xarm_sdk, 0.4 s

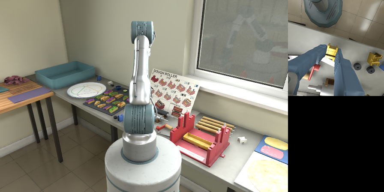R 350 -219 44, 0 1 -100, 96 29 0, 27. Base. Camera -671 417 838, 76 -48 -43, -53 -85 0
arm.set_servo_cartesian([350.4, -218.7, 43.8, 179.9, -0.4, 106.6])
arm.set_gripper_position(255)
base.move(0.0, 0.0, 0.0)

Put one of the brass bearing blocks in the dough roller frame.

arm.set_servo_cartesian([338.5, -226.1, 132.0, 180.0, -0.4, 106.6])
arm.set_gripper_position(162)
base.move(-0.1, 0.0, 0.0)
